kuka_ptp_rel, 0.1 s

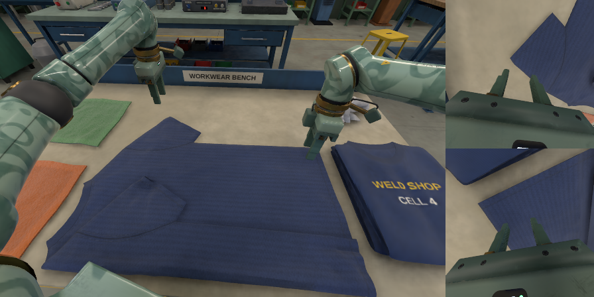R joints 111 17 -108 72 -102 100 -75, 571 -98 896, -13 -1 -99, -99 -9 13, 45. L joints 88 43 -55 65 120 -138 -8, 613 394 939, 0 2 -100, -97 -26 0, 45. Torso joints 239. Base. Head 19 49. Camera 184 25 1270, 62 21 -75, 32 -95 0

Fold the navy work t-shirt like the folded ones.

R: PTP_REL {A1 -0.69, A2 0.42, A3 -0.28, A4 -1.17, A5 -0.50, A6 -1.59, A7 -2.52}
L: PTP_REL {A1 -1.83, A2 -0.33, A3 0.58, A4 -0.27, A5 -2.45, A6 2.12, A7 -1.77}
